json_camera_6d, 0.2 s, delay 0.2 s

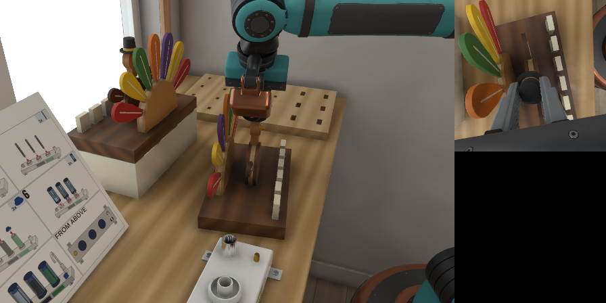R 58 -86 832, 4 63 78, 99 10 -14, 25. Base. Camera 554, 3 -86 -51
{"arm": {"position": [0.058, -0.086, 0.832], "rotation": [0.167, -0.770, 0.616, 0.985, 0.102, -0.139], "gripper": 0.025}, "base": [0.000, 0.000, 0.000]}

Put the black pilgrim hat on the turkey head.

{"arm": {"position": [0.059, -0.086, 0.832], "rotation": [0.166, -0.770, 0.616, 0.985, 0.101, -0.139], "gripper": 0.046}, "base": [0.000, 0.000, 0.000]}
